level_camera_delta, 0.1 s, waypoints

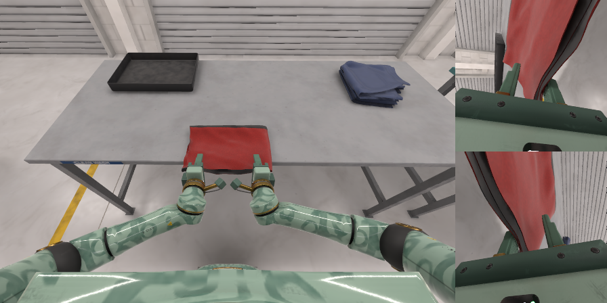R 105 562 353, -1 34 94, 0 -94 34, 38. L -101 561 355, 1 34 94, 1 94 -34, 38. Base. Head 0 54. Camera 1376, 0 81 58, 100 0 0

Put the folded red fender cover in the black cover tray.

R500499498500501500500 L500499498500501500500 B500500500 E501500
